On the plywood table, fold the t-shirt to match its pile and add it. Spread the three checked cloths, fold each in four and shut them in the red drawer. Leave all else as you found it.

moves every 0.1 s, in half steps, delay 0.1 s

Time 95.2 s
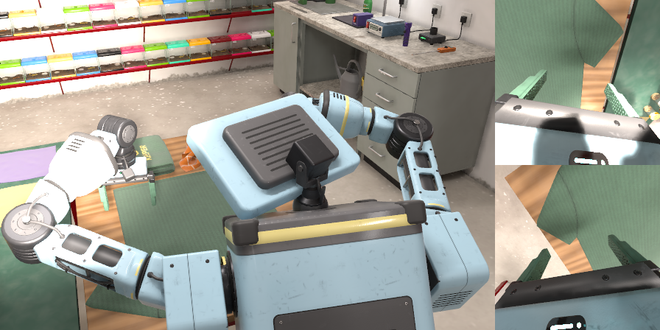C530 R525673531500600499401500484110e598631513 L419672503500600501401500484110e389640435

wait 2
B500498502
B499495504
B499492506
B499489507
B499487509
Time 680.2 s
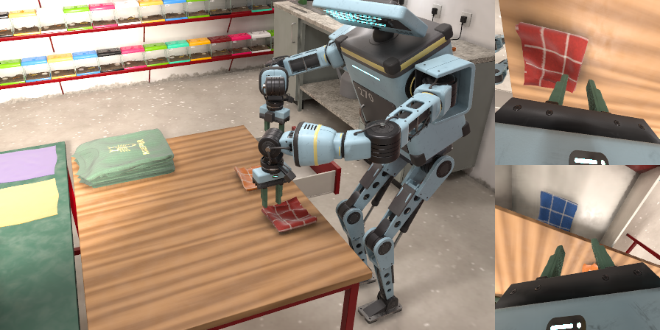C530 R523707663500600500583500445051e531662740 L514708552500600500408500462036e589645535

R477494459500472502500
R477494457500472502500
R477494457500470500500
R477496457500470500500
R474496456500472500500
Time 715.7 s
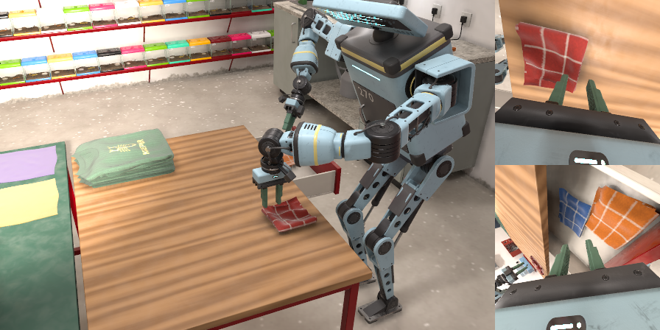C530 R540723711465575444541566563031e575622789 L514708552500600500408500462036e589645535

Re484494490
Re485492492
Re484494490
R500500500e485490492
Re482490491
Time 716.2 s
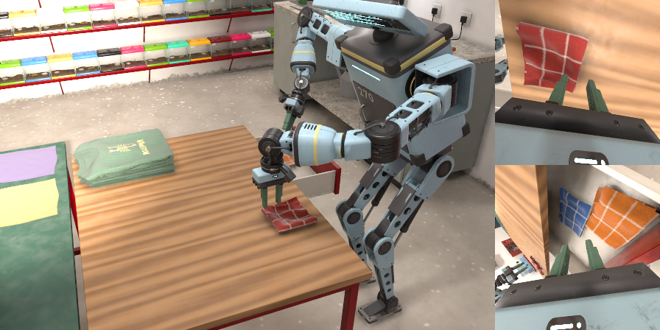C530 R540723711465575444541566563031e570619787 L514708552500600500408500462036e589645535

Re480490487
R500500498498500500500e480490489
Re477492486
R500500502498502500500e480490487
R507500505494508503500
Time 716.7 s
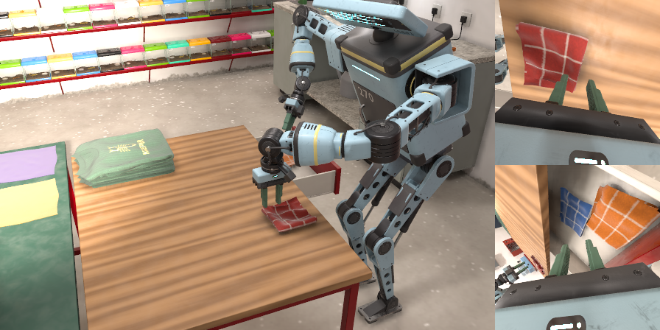C530 R540723711465574443541567562031e565616784 L514708552500600500408500462036e589645535

R512496508488516504500
R516496510485518505500
R518496509485518507500
R522496509485518507500
R526498510483518507500
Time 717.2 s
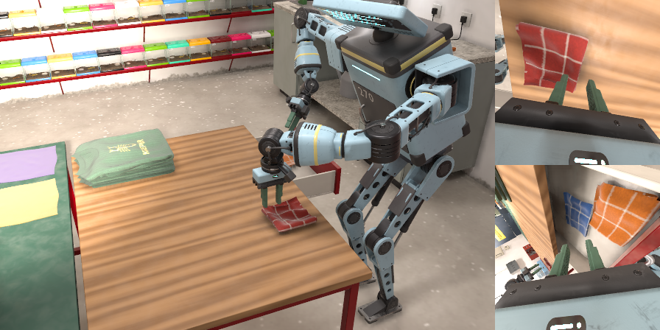C530 R545722714452565441546576546031e568620786 L514708552500600500408500462036e589645535

R536498512483516509500
R547498516486516511500
R556500517485516509500
R558500517485516509500
R555502515487514508500
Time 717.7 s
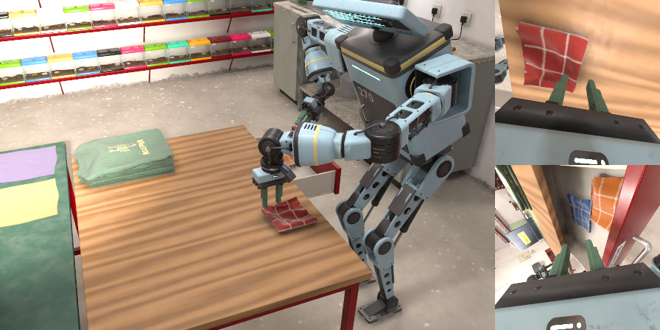C530 R558721718438552442545585527031e571629788 L514708552500600500408500462036e589645535

R553506511491512508500
R554516505497512505500
R555524499501510504500
R558532492502510502500
R555538489504510501500
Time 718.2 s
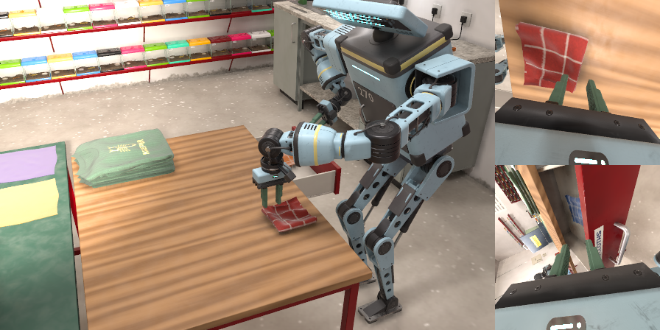C530 R573726718429547447543588520031e578645790 L514708552500600500408500462036e589645535

R546540484504510501500
R535540480504510501500
R525540478506510497500
R516540477509512490500
R512542476512514486500
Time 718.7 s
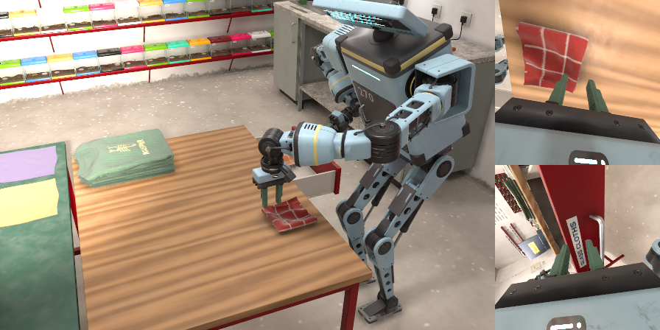C530 R582737713425551457547586520031e589662788 L514708552500600500408500462036e589645535

R512542476512514486500
R511542478512514486500
R511538480512514488500
R508530485509510490500
R506520489505506493500
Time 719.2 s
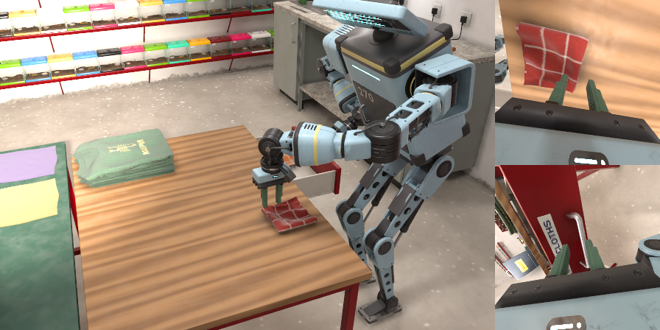C530 R585747707428563472559578522031e596674783 L514708552500600500408500462036e589645535

hold
R502502498
hold
hold
L504508501500500498504
L506518501501500496509
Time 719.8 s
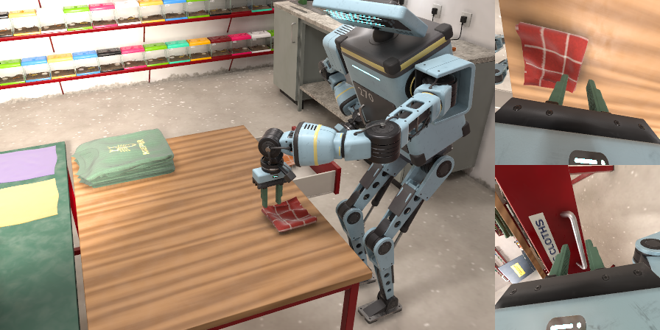C530 R585748706428564473560577522031e597675782 L514708552500600500408500462040e589645535

L508530501501500494500
L510536500503500493504
L511538502503500493500
L506538501503500495500
L504540501501500496500e492512512
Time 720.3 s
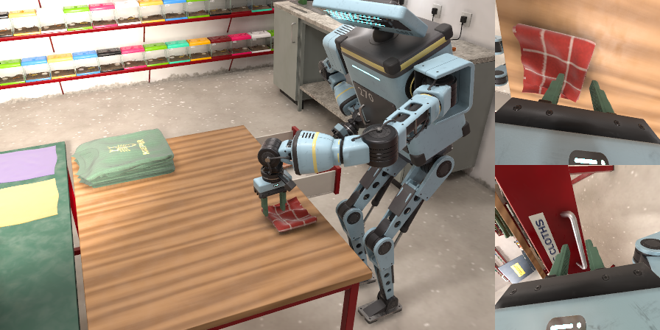C530 R585748706428564473560577522031e597675782 L517718553506600503408506462049e588650537

L502538500
L498530500
L500524500
L500512500
hold
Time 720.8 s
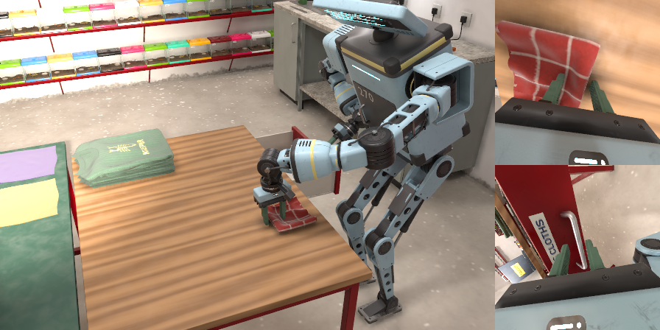C530 R585748706428564473560577522031e597675782 L517724553506600503408507462049e587652539

hold
L502506500500500498495
L504506501502500498490
L507506503
L509506503502500498492
L511506504501500496500
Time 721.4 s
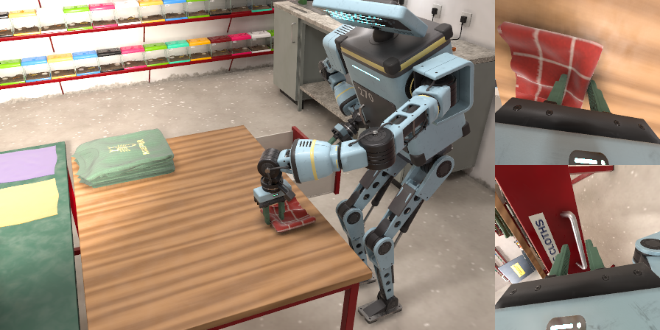C530 R585748706428564473560577522031e597675782 L517724553507600503408507462033e587652538

L509506503501500496496
L509506503501500496500
L509506503501500496494
L511506502501500494500
L509506503501500494495
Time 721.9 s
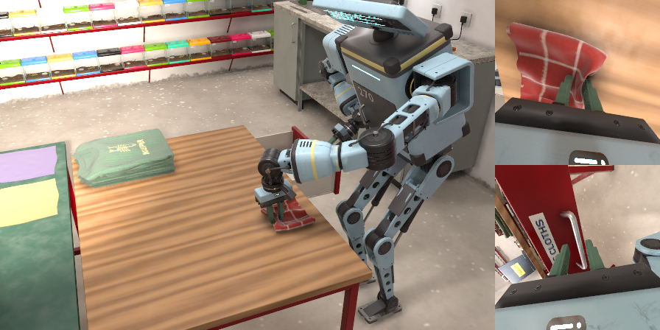C530 R585748706428564473560577522031e597675782 L518724553509600504408510462023e587653538

L511506502503500493500
L511506504503500493494
L511506504
L509506503501502496497
hold
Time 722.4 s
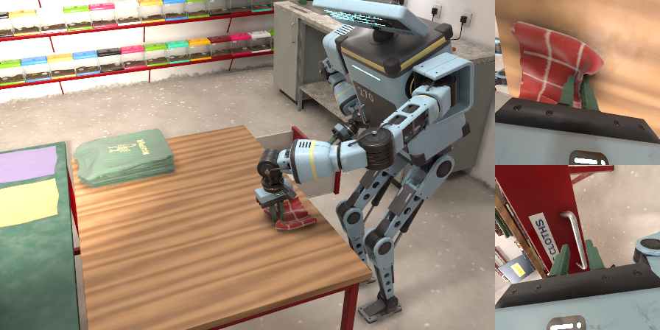C530 R585748706428564473560577522031e597675782 L520724554513599505409514462012e587653539

L506508501502500498494
L507508503500500498494
L507510503500500498500
hold
hold
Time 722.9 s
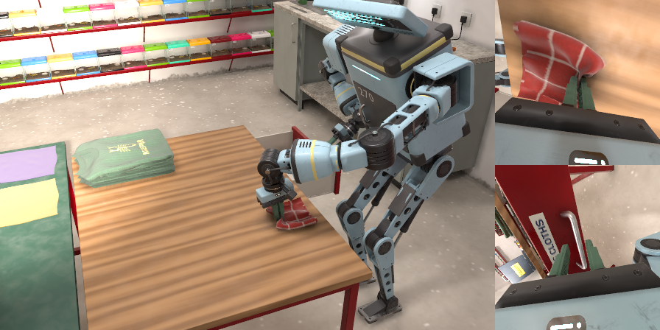C530 R585748706428564473560577522031e597675782 L521724554514599506409515462005e587653539

L502508502500500500490
hold
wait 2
L502504500
L502496502
L502486502
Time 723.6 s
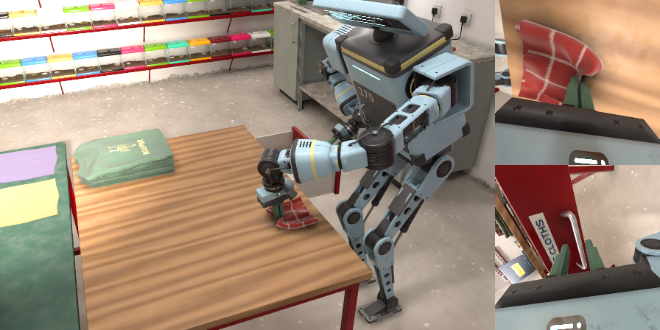C530 R585748706428564473560577522031e597675782 L521723554514599506409515462003e587652538

L502478500
L502472500
L500472502
L500472502
L502474500
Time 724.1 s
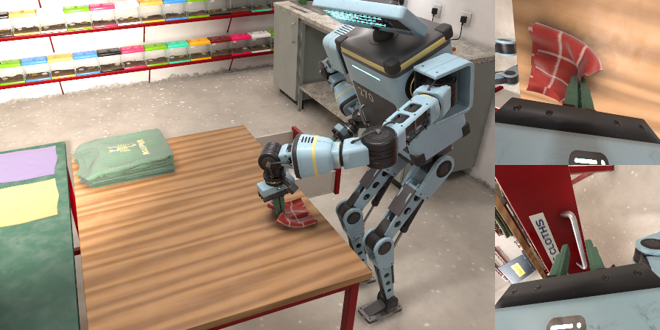C530 R585748706428564473560577522031e597675782 L522718555514599506409515462003e588650537

L502478500
L502484500
L500492500
hold
hold
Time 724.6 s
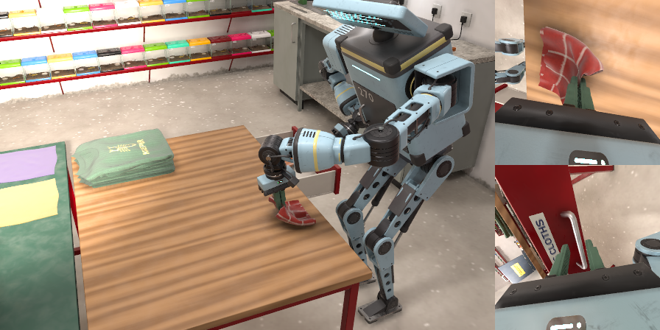C530 R585748706428564473560577522031e597675782 L522713555514599506409515462003e589648536

L502492502
L507484503
L511474506e508482487
L515470508e508482487
L518466509e512482486
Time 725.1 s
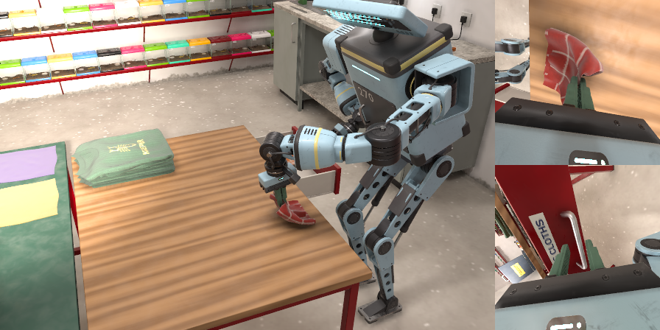C530 R585748706428564473560577522031e597675782 L524709556514599505409515462003e590645533

L518466511
L520470511
L518470513502498500500
L517472517502496500500
L518472521500494498500
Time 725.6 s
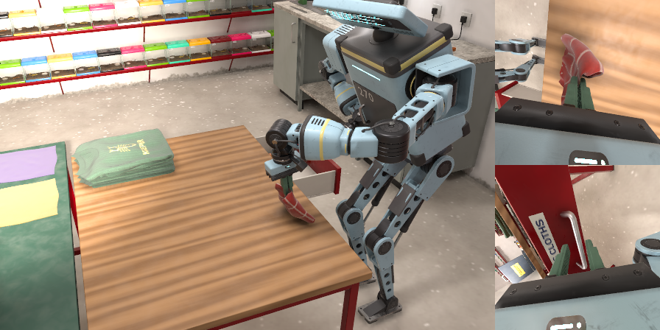C530 R585748706428564473560577522031e597675782 L529700559514599506409515461003e594642529

L516474526500494498500
L515478528500494500500
L512484524500494500500
L509490517
L504494510
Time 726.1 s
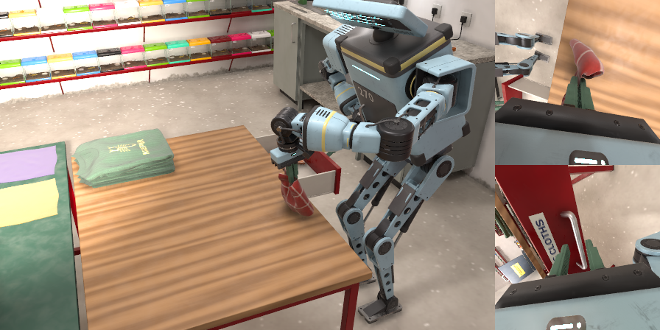C530 R585748706428564473560577522031e597675782 L533694565514599506411515456003e595640529

hold
hold
hold
hold
hold
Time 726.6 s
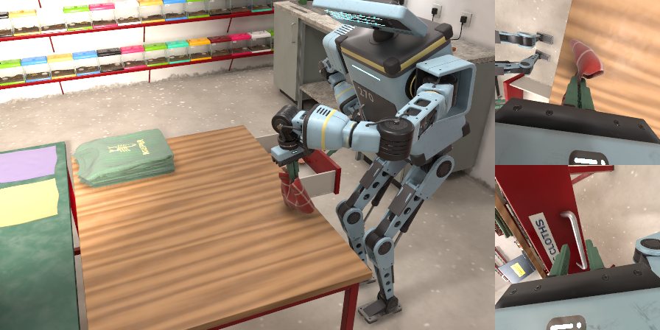C530 R585748706428564473560577522031e597675782 L533694566514599507411516456003e595640529

hold
hold
hold
hold
L502500510500496500500
